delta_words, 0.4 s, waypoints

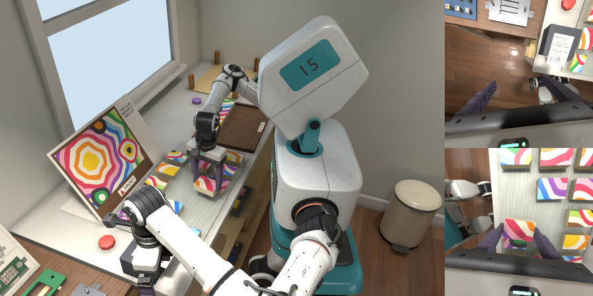R -48 865 924, 0 100 0, -87 0 50, 81. L -142 752 467, 0 100 0, 7 0 100, 128. Base. Camera 1805, 0 61 79, 100 -1 0

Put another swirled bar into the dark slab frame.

R left 4 up 1 away 82 cw 36 close 10 L right 0 B500500500
